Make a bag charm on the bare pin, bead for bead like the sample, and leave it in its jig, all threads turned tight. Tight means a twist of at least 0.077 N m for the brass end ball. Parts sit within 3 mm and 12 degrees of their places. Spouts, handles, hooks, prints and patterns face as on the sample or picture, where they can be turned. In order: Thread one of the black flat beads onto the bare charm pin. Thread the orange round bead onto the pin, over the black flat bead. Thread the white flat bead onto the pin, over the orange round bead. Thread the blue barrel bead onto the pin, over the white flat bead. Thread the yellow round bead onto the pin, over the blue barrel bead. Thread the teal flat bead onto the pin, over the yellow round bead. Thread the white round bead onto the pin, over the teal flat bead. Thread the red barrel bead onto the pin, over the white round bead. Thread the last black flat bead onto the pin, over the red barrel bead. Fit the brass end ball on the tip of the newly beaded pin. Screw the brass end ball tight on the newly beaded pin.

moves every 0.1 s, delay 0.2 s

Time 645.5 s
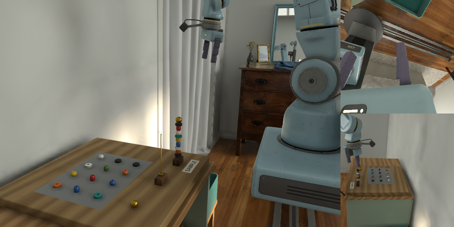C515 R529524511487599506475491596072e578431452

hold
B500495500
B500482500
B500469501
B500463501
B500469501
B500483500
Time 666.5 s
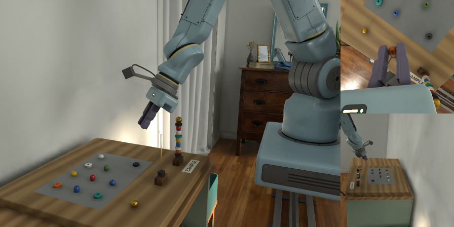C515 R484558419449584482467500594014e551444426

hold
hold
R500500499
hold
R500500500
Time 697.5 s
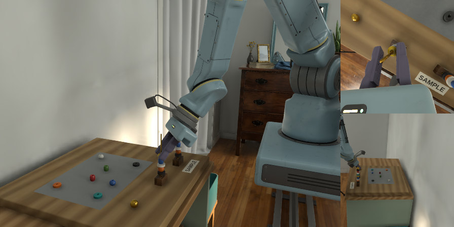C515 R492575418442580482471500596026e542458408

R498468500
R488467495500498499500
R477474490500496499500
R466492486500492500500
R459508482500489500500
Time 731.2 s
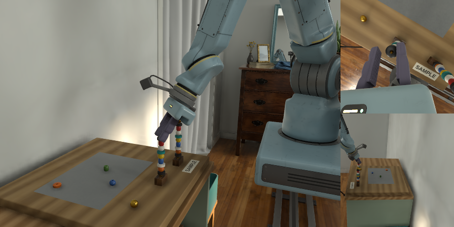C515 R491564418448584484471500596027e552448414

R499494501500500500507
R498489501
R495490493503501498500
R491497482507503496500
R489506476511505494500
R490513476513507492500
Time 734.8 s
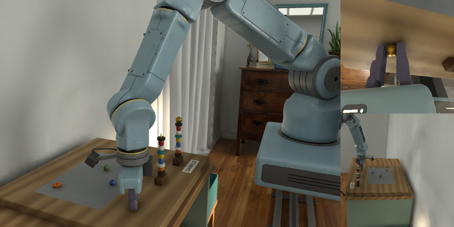C515 R480594392500600500496500600016e518477421

hold
R500500500501500500490
hold
hold
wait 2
R500491500
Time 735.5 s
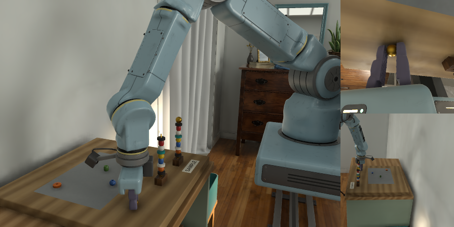C515 R480594392500600500496500600016e518477420

R501480501
R504468506499498500500
R506461512500496500500
R509456519500495500500
R513458524500495500500
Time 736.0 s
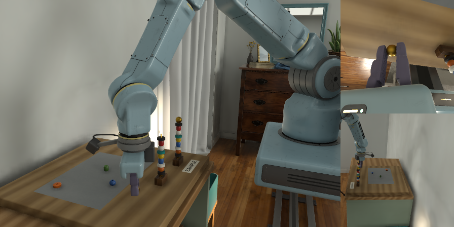C515 R481582395500600500493500600016e524468426

R516461529500495499500e522469535
R518464531500494499500e520473542
R517471533500495500500e519478542
R517480531500496500500e518483533
R513489524e513490524
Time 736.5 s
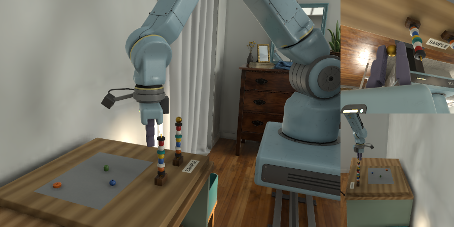C515 R489561411500600500483500599016e535452445

R508496516e506496518
R504500508500499500500e502499510
hold
hold
hold
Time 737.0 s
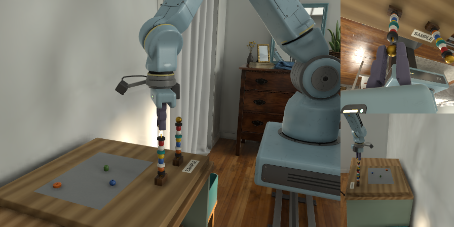C515 R493558418500600500480500598016e539449453

hold
R499502500
R498504500
R498505500
R499505499
R500505500
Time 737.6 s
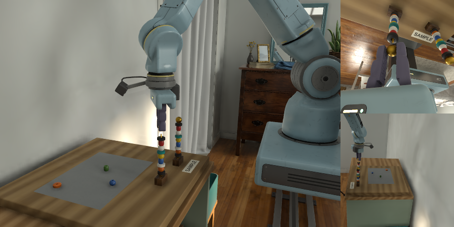C515 R493560418500600500480500598016e538450453

R500505500
R500505500
R500504500
R500503500
R500503500
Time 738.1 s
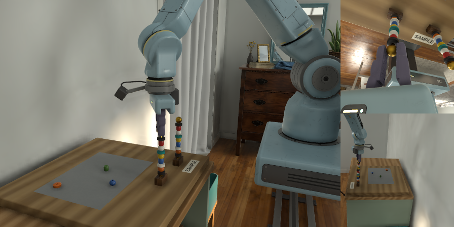C515 R493562418500600500480500598016e536451452

R500503500
R500500500
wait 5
R501500500501513499500
R502500501501527499500
R503500500501540500500
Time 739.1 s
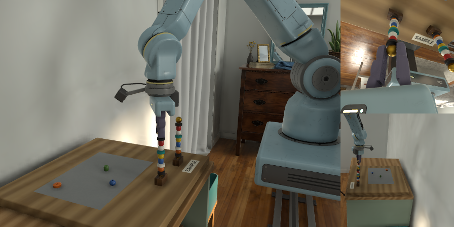C515 R493563418500600500483500598016e536451451

R504500500501550500500
R504500499501554500500
R504500499501555500500
R503500498501556500500
R503500497501555500500e508497478
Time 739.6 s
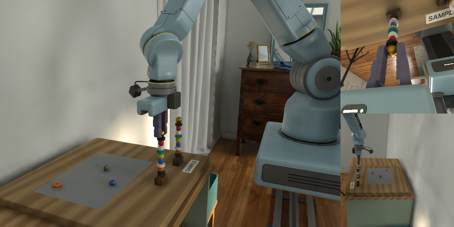C515 R494563418500600500563499578016e540449443

R502500497501555500500
R501500496501555500500
R500500496501555500500
R500500496501555500500
R499500496501555500500
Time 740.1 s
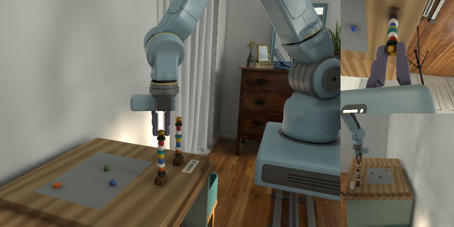C515 R495563416501600500599499485016e543448433

R498500497500556500500e505502477
R498500497500555500500
R497500497501554500500
R497500498501555500500
R497500499501555500500
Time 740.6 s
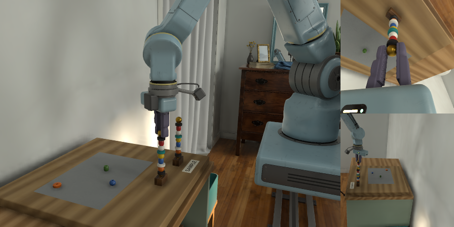C515 R495563415500600500537500407016e546449421

R496500500500555500500
R496500501500555500500
R496501502500556499500e504509476
R497501502501555499500
R498501503501554500500
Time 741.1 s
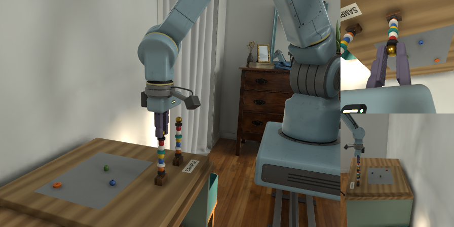C515 R493563414500600500438500421016e548452410

R499500504501554500500
R499500504500555500500
R499501504500555500500
R501501504500555500500
R502501504500555500500e504518473
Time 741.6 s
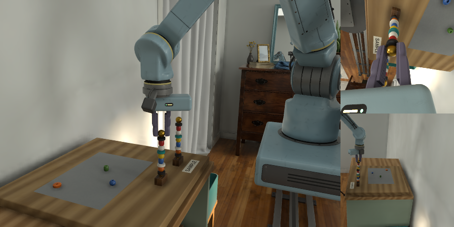C515 R492563416500600500401500514016e551459397

R502501503501555499500
R502501502501555499500
R503501502500556500500
R504501502500553501500
R503501501501544500500
